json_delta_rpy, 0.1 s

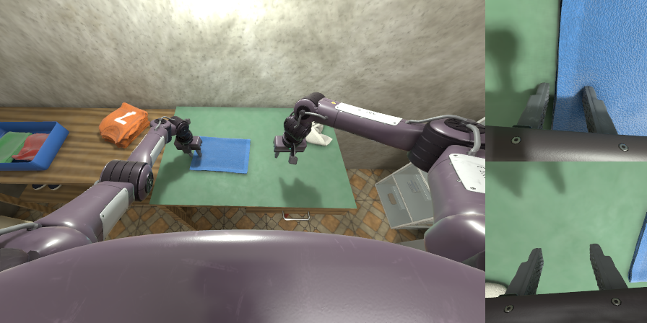R 523 -174 132, 12 0 -99, 1 100 0, 52. L 599 233 15, -1 -11 -99, -8 -99 11, 37. Base. Head 0 60. Camera 123 0 778, 50 0 -87, 0 -100 0

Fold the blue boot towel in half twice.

{"right": {"position": {"x": -0.3, "y": -0.1, "z": 0.2}}, "left": {"position": {"x": 0.0, "y": -0.6, "z": -0.1}, "grip": 0.29}}
